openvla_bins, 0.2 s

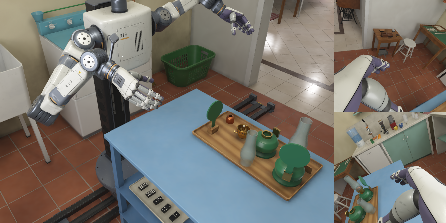R -41 -73 993, 84 23 49, 27 60 -75, 96, tips 15 -12 123, 21 106 124, 4 106 125, -13 107 122, -28 104 102. L 357 -376 1411, 36 92 -16, -84 24 -49, 96, tips 15 12 123, 21 -106 124, 4 -106 125, -13 -107 122, -28 -104 102. Base. Camera 1729, 0 -81 -59

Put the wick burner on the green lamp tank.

128 128 128 128 128 128 255 128 128 128 128 128 128 128 128 128 128 128 128 128 128 128 128 128 128 128 128 128 255 128 128 128 128 128 128 128 128 128 128 128 128 128 128 128 128 128 128
